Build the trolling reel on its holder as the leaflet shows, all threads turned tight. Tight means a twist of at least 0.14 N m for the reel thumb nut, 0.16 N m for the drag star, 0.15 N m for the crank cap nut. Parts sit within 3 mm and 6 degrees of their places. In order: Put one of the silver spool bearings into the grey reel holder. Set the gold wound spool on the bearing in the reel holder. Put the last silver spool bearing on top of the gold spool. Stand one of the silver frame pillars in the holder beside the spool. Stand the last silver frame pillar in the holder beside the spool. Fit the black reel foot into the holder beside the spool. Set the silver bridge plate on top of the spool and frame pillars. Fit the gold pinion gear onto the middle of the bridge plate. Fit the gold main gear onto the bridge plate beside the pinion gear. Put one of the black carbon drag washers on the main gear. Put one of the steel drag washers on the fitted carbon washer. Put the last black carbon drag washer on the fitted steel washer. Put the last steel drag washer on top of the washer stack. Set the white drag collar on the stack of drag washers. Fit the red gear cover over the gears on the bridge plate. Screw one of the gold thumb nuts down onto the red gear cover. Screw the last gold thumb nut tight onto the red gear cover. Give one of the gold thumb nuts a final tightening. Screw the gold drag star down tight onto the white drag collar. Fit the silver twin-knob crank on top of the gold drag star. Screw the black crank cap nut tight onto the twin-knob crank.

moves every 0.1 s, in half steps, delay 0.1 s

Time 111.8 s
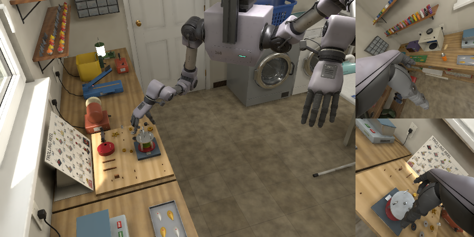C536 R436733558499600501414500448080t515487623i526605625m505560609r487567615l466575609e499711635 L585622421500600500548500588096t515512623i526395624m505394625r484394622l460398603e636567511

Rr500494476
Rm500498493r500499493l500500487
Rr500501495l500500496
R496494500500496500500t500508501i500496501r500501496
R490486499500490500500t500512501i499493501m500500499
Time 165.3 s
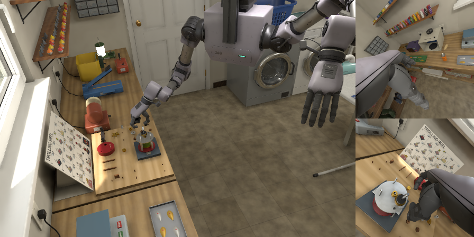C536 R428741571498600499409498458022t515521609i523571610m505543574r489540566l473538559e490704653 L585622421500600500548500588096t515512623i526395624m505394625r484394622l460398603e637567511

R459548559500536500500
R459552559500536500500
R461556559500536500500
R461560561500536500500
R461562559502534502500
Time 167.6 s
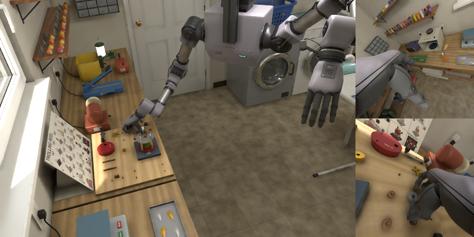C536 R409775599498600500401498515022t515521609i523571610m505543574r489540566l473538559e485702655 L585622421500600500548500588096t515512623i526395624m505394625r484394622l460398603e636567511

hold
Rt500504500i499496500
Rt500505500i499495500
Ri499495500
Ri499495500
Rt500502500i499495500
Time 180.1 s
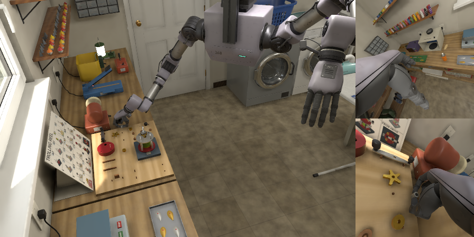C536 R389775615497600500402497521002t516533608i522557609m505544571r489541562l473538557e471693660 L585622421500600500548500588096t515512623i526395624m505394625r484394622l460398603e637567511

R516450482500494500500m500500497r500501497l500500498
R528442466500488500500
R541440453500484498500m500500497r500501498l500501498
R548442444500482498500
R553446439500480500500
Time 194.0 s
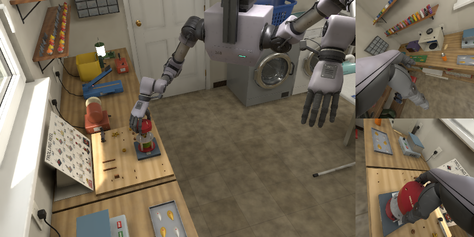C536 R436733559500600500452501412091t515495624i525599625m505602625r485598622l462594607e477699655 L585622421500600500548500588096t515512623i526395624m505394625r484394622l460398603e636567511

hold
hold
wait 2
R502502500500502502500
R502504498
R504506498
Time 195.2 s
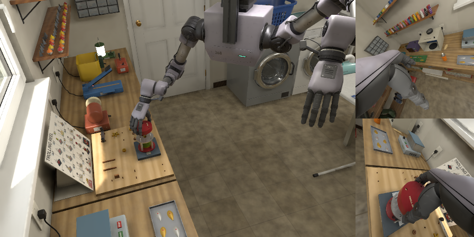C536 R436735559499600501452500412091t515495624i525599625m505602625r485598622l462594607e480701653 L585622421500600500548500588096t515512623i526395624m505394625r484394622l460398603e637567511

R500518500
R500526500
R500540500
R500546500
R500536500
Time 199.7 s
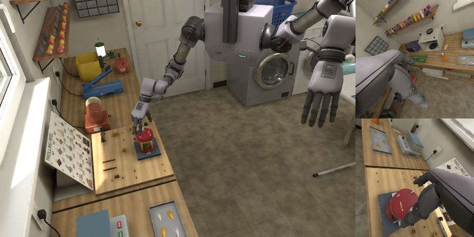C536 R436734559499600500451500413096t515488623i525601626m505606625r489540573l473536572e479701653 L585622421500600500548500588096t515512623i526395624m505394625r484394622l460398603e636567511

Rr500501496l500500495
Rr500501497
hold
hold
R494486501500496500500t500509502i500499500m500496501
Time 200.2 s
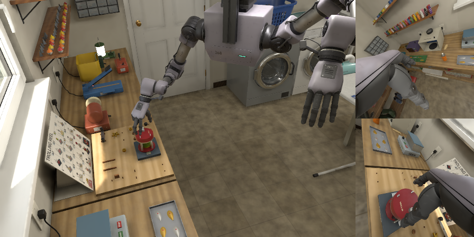C536 R436734559499600500451500413096t515488623i525601626m505606625r489540566l473538560e479701653 L585622421500600500548500588096t515512623i526395624m505394625r484394622l460398603e636567511

R488476499500490500500t500513502i500496500m500492501
R472484501500482500500t500514501i499494499m500490500
R462502501500474500500t500512500i500496498m500489499
R450518502500468500500t500510500i500497498m500490500
R448532500500466498500t500510500i500496499m500490500
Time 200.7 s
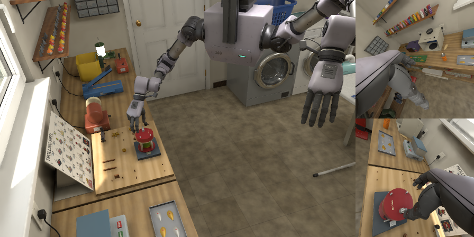C536 R429732559499600501466500406072t515506624i525592626m505593625r489540566l473538560e466692658 L585622421500600500548500588096t515512623i526395624m505394625r484394622l460398603e637567511

R446542501500464498500t500510500i499493500m500490500
R444548501498464500500t500511500i499490500m500489500
R444554501498464500500t500509500i499489500m500489500
R446560503500464500500t500502500i499489500m500490500
R446570501500462500500t500502500i499493500m500495500
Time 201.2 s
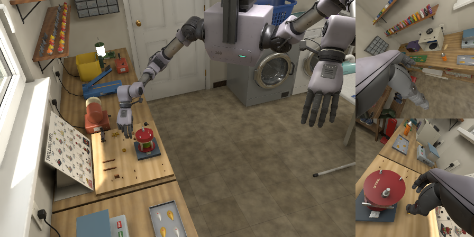C536 R414745559500600500499500400042t515521625i523579625m505576625r489540566l473538560e456686653 L585622421500600500548500588096t515512623i526395624m505394625r484394622l460398603e636567511

R448574500500464500500t500502500i500495500m500497500
R456574499500470500500t500504499m500497499
R468568500500478502500t501520495i499490498m500489497r500500498l500500498
R484556502500486502500t500502500i500498500m500499500r500500499l500500499
R492540503t500494501m500503501r500500501l500500501
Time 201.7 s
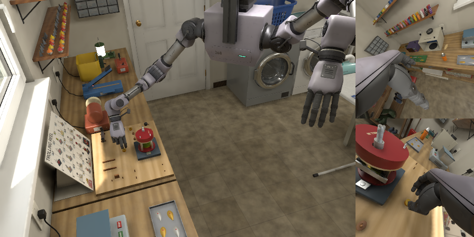C536 R403764559500600500526499403020t516532622i522568624m505566624r489540565l473538558e454692632 L585622421500600500548500588096t515512623i526395624m505394625r484394622l460398603e636567511

R496522502t499490502r500500501l500500501
R498506500
hold
R500498500500498500500
hold
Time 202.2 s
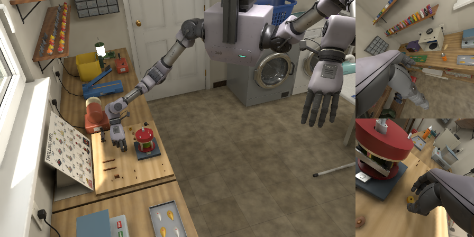C536 R402768559500600500528500404033t515523624i523571625m505571625r489540566l473538559e454693627 L585622421500600500548500588096t515512623i526395624m505394625r484394622l460398603e636567511

hold
hold
R498512498
R498524496
R502526496
R502520500
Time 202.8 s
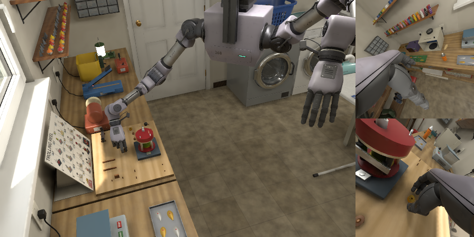C536 R402770559500600500528500404033t515523624i523571625m505571625r489540566l473538559e454694624 L585622421500600500548500588096t515512623i526395624m505394625r484394622l460398603e636567511

hold
R500502500
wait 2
Rt500504500i500497500m500497500
Rt500506500i500495500m500495500
Ri500495500
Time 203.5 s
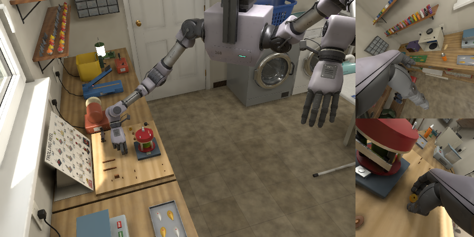C536 R402772559500600500528500404032t515523624i523570625m505570625r489540566l473538559e454694622 L585622421500600500548500588096t515512623i526395624m505394625r484394622l460398603e636567511

Rt500505500i500495500m500495500
Rt500505500i500495500m500495500
Rt500505500i500495500m500495500
Rt500505500i500495500m500495500
Rt500501500i499494500m500498500
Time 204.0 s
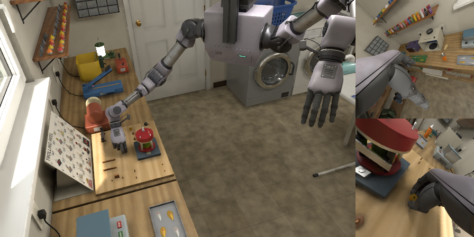C536 R402772559500600500528500404018t515529625i522562625m505562625r489540566l473538559e454694622 L585622421500600500548500588096t515512623i526395624m505394625r484394622l460398603e636567511

Rt500505498i500498499
Rt501510497i500498498m500498498r500500498l500500498
Rt501512497i500497498m500497498r500500497
Rt501510498r500500497l500500497
R500496498m500496499r500500497
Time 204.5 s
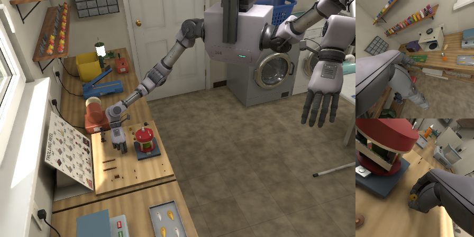C536 R402772559500600500528500404015t515531624i522561625m505561625r489540564l473538558e454694622 L585622421500600500548500588096t515512623i526395624m505394625r484394622l460398603e636567511

R500486500i500495499r500500497l500500498
R500470500r500500497l500500498
R500454500
R504440500500498500500r500501497l500501498
R512426501500492500500
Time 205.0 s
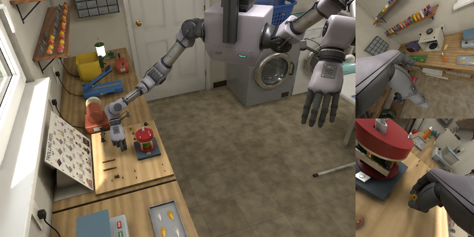C536 R402766559500600500528500404015t515531625i522561625m505562625r489540560l473538555e454693627 L585622421500600500548500588096t515512623i526395624m505394625r484394622l460398603e637567511

R526418499500486500500r500501498l500501498
R540416495500478500500
R554422495500470498500r500501499l500501498
R562434495500466498500
R564450494500464498500
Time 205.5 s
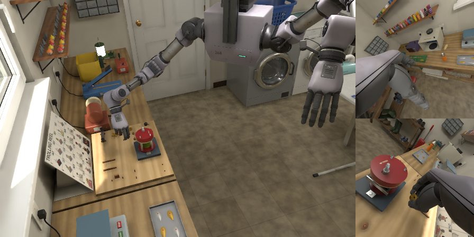C536 R411745558499600500543500410015t515531625i522561625m505562625r488542557l473539552e450687639 L585622421500600500548500588096t515512623i526395624m505394625r484394622l460398603e637567511

R564464494500464498500
R564474494500464498500
R564484494500464498500
R564490492500466498500
R560496493500468500500
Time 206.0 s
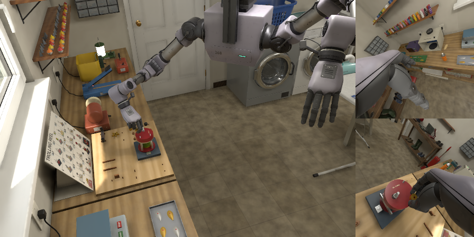C536 R428735557499600500571500430015t515531625i522561625m505562625r488542556l472540551e451688640 L585622421500600500548500588096t515512623i526395624m505394625r484394622l460398603e636567511

R552500496500472500500
R544506495500476498500
R532512496502482498500
R522514497502488500500
R512512499500492500500
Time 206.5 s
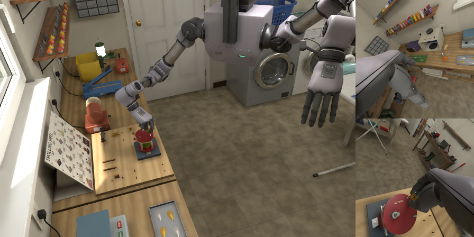C536 R441736555500600500586500449015t515531625i522561625m505562625r488542556l472540551e458695635 L585622421500600500548500588096t515512623i526395624m505394625r484394622l460398603e636567511

R506506499
hold
hold
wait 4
R498502500
R498504502
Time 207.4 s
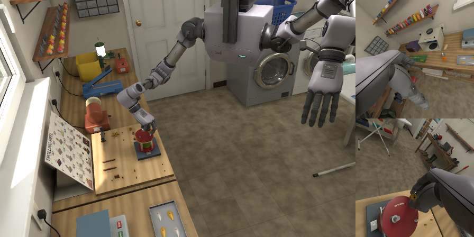C536 R443738555500600500588500452015t515531625i522561625m505562625r488542556l472540551e460697633 L585622421500600500548500588096t515512623i526395624m505394625r484394622l460398603e637567511

R498506502
R500508500
R500508500
R500508500
R500508500
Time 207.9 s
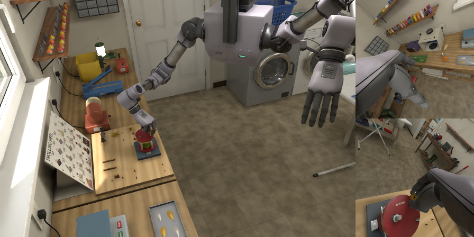C536 R443740555500600500588500452015t515531625i522561625m505562625r488542556l472540551e460697633 L585622421500600500548500588096t515512623i526395624m505394625r484394622l460398603e637567511

R500508500
R500510502
R500510502t502508498m500495498r500501499l500501500
hold
hold
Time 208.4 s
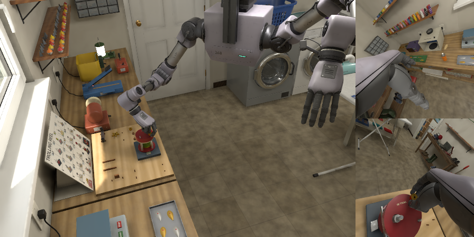C536 R443742555500600499588500452015t515532624i522561626m505562625r488543556l472540551e461698633 L585622421500600500548500588096t515512623i526395624m505394625r484394622l460398603e637567511

R498502502500516500500t501510497i499493498m500494497
R498502500502536500500t502516495i499490497m500491496r500499501
R500504502502568502500t502520493i499488496m500489495
R500502500500596502500
R500502502498612500500r500501500
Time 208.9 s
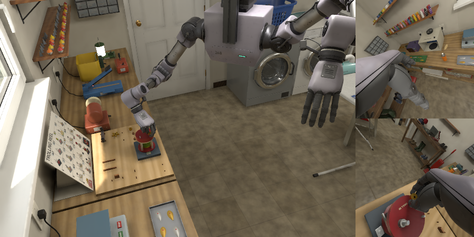C536 R443742555500600501564501423013t515533624i522561626m505561625r488542556l472540551e462696640 L585622421500600500548500588096t515512623i526395624m505394625r484394622l460398603e637567511

R500502500498610500500
R500502500500612502500
R500502498500614502500
R498502498500614502500
R498502498500612502500
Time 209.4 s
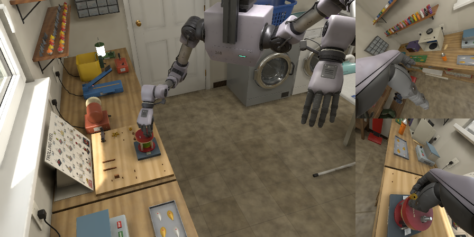C536 R443742555501600500466501406013t515532624i522561625m505561625r488543556l472540551e484704650 L585622421500600500548500588096t515512623i526395624m505394625r484394622l460398603e637567511

R498502498500612502500
R498502500502612502500
R498502500502612502500
R498502500502612502500
R498502500502614502500
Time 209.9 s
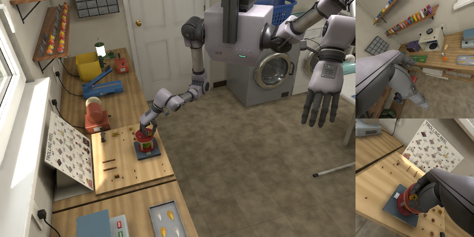C536 R443742554501600499402501482013t515532624i522560625m505560624r488543556l472540551e516713623 L585622421500600500548500588096t515512623i526395624m505394625r484394622l460398603e637567511

R498502500502614502500
R498502500502614502500
R498500500502604500500
R498500500502568500500
hold
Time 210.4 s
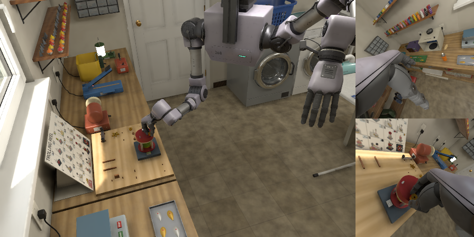C536 R442742554500600499430500572013t514532624i522560625m505560625r488543556l472540551e511711600 L585622421500600500548500588096t515512623i526395624m505394625r484394622l460398603e636567511

hold
hold
R498500502500498500500t502511497i500495498m500495498
R498500502500492500500t501500500i500499500m500499500
R498500502500482500500t500499500i500501500m500501500
R500500500500470500500i500501500
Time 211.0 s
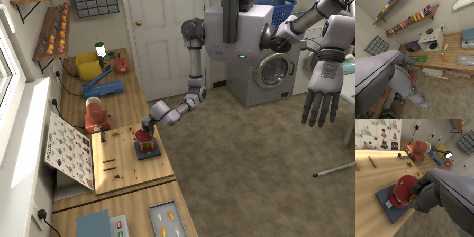C536 R442742554500600500432500573015t514530625i522560625m505560625r488543556l472540551e510710598 L585622421500600500548500588096t515512623i526395624m505394625r484394622l460398603e637567511

R500502500500442500500i500501500m500502500
R500502500500412500500t499500500i500502500
R502500502500398500500t499496500i501505500m500505500
R502500502498398500500t500495499i501507500m500506500r500498504l500498504
R500500500498398500500r500497507l501497505
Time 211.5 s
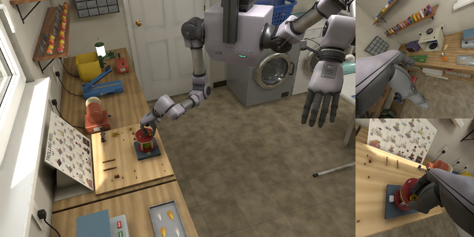C536 R443742554501600501402501519021t514528625i522563625m505564625r488543556l472540551e517712611 L585622421500600500548500588096t515512623i526395624m505394625r484394622l460398603e636567511

R500500500498396502500t501499500r500498507l501498506
R500498500498396500500r500499505l500499504
R502498502498394500500l500500503
R502498502498396500500r500500502
R502500502498394498500l500500501
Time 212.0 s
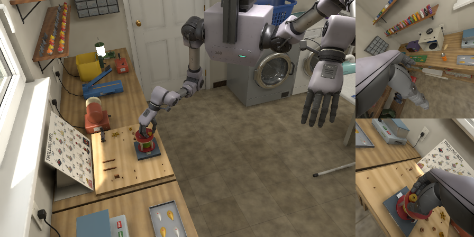C536 R443742554499600501428500430029t514524624i522568625m505568625r489540565l473537558e505712636 L585622421500600500548500588096t515512623i526395624m505394625r484394622l460398603e636567511

R500498500500396498500
R500498502500394498500
R502500502500396496500
R498498502500396496500
R498498502500396496500
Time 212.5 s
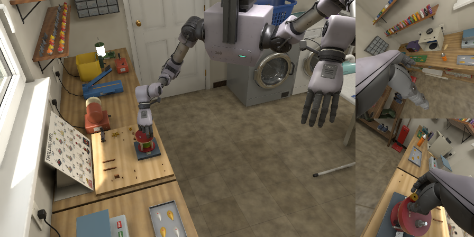C536 R443742555499600501518501402029t515524624i522568625m505568625r489540566l473537559e471698651 L585622421500600500548500588096t515512623i526395624m505394625r484394622l460398603e636567511

R498498502500396498500
R498498500500396498500
R500498498500402498500
R502496500502438498500
R500498502502478498500
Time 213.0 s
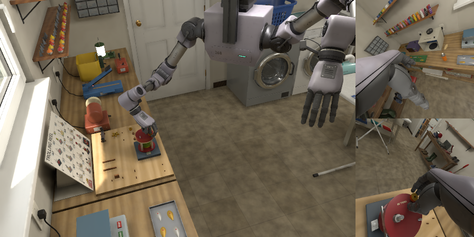C536 R443742555499600499591501458029t515525624i522568625m505568625r489540566l473537559e462699630 L585622421500600500548500588096t515512623i526395624m505394625r484394622l460398603e636567511

R498500502
hold
hold
hold
R500500498500502500500t500504500i500497500m500497500
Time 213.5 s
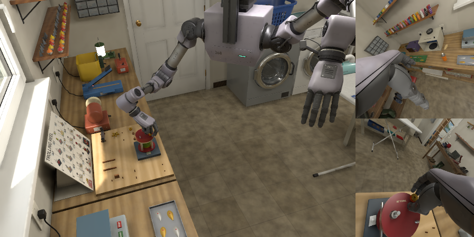C536 R443742555500600500594500467029t515525624i522568625m505568625r489540566l473537559e462699627 L585622421500600500548500588096t515512623i526395624m505394625r484394622l460398603e636567511

R500500498500504500500t500506500i500495500m500496500
R500500498500504500500m500496500
R500500500500504500500t500505500i500495500m500496500
R500500500500504500500t500505500i500495500m500496500
R500500502500506500500t501500500i500495500m500496500
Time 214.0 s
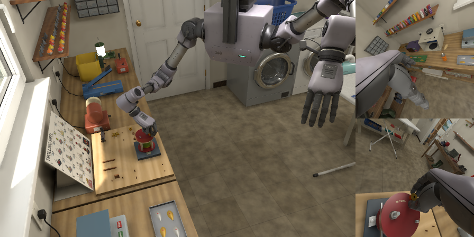C536 R443742555500600500593500464018t514530625i522563626m505563625r489540566l473537559e462699627 L585622421500600500548500588096t515512623i526395624m505394625r484394622l460398603e637567511

R500500500500510500500i500500499m500495500
R500500500502518500500t501510497i500496498m500498499r500500499
R498502500502554500500t502519494i499492497m500495497r500500497l500500498
R498502500500594502500
R500500500498612502500r500500497l500500497
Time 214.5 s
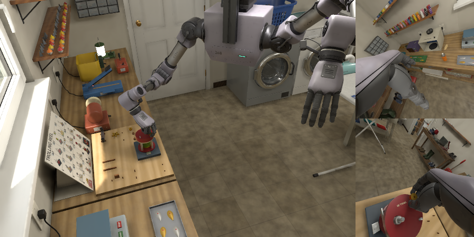C536 R443742555500600501577501436014t515532624i522562625m505561625r489540564l473537558e462698634 L585622421500600500548500588096t515512623i526395624m505394625r484394622l460398603e637567511

R500500498498614500500t502517495i499490497m500492497r500500497
R500500498498616500500t502519494i499488497l500500498
R500500498498614502500t502521493i499487496m500491496r500500497l500500498
R498500498498614502500i499488496l500500498
R498500498500614502500t502522492r500501497l500501498
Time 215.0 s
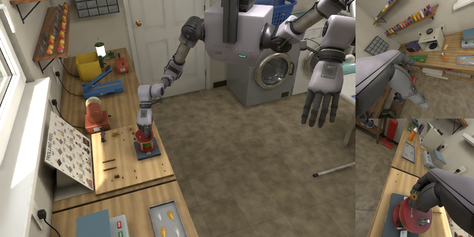C536 R443742555501600500482500402014t515532624i522561625m505561625r489540560l473537555e478701651 L585622421500600500548500588096t515512623i526395624m505394625r484394622l460398603e637567511

R496500498502616502500l500501498
R496500498502618502500
R496500498502618502500r500501498l500501498
R496500500504616502500
R496500500504614502500
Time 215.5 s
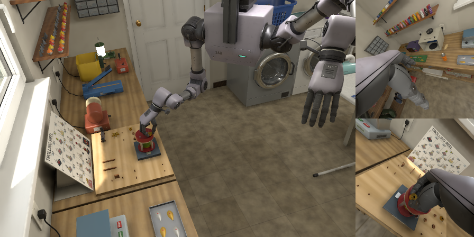C536 R443742554501600499405501470014t514532624i522561625m505560624r488542556l473539552e513713628 L585622421500600500548500588096t515512623i526395624m505394625r484394622l460398603e637567511

R496500500504616502500
R498500500504618502500
R498498502504608502500
R498498502502568500500
R498498502502526500500
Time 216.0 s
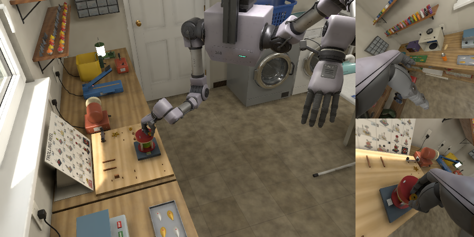C536 R443742554500600499423500564014t513531624i522560625m505560624r488542556l472539551e513711602 L585622421500600500548500588096t515512623i526395624m505394625r484394622l460398603e636567511

hold
hold
R498498502502496498500t502512497i500495499m500496499
R496500500502490498500t500499500i500499500m500499500
R498500500502482500500i500501500m500501500
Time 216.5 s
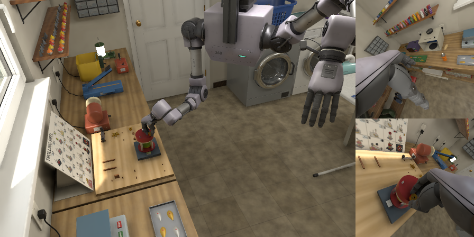C536 R443742554500600499426501567015t513531625i522560625m505560625r488542556l472539551e511711600 L585622421500600500548500588096t515512623i526395624m505394625r484394622l460398603e636567511

R500500500502470500500
R502502500502438498500t500501500i500502500m500502500
R502502500500404498500i500502500
R502500502500390500500t500496499i500505500m500505500r500500501
R502498502500384502500t501495499i501506500m500506500r500499505l500499504
